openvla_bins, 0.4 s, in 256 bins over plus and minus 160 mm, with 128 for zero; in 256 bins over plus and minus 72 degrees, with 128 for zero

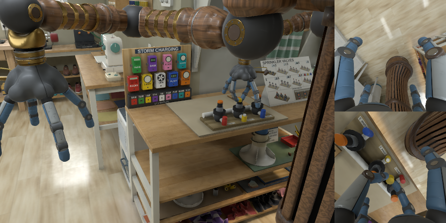R 378 -71 1328, 0 91 41, -85 22 -48, 20, tips 0 -19 179, 116 0 177, 0 20 178, -116 0 177. L -295 58 629, 0 91 41, -65 -31 69, 195, tips 0 110 179, 110 0 179, 0 -110 179, -110 0 179. Camera 639, 0 -91 -41

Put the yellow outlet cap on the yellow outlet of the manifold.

152 164 145 128 142 134 7 128 128 128 128 128 128 128 128 128 128 128 128 129 128 128 128 128 128 255 128 128 128 128 128 128 128 128 128 128 128 128
